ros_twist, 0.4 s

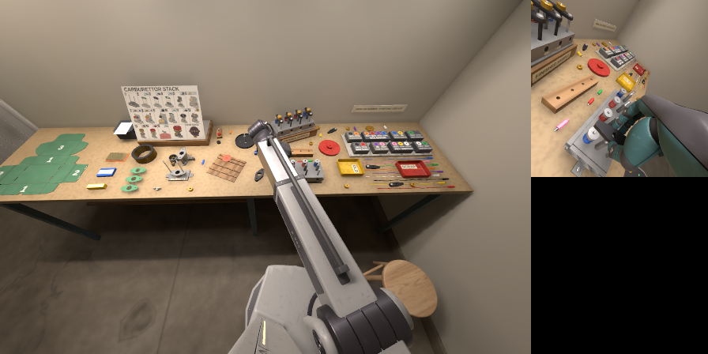R 609 323 999, 1 1 -100, 43 -90 -1, 19, tips 15 31 121, 24 65 123, 7 66 122, -8 28 64, -17 31 56. Base. Camera 22 197 1678, 54 19 -82, 34 -94 0

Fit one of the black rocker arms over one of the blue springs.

twist: {linear: {x: -0.015, y: -0.024, z: -0.021}, angular: {x: 0.00, y: 0.00, z: -0.16}}
gripper: {position: 0.005}
thumb: {thumb_x: 0.000, thumb_y: 0.000, thumb_z: 0.000}
index: {index_x: 0.000, index_y: 0.000, index_z: 0.000}
middle: {middle_x: 0.000, middle_y: 0.000, middle_z: 0.000}
ring: {ring_x: 0.000, ring_y: 0.000, ring_z: 0.000}
little: {little_x: 0.000, little_y: 0.000, little_z: 0.000}
cmd_vel: {linear: {x: 0.000, y: 0.000}, angular: {z: 0.000}}
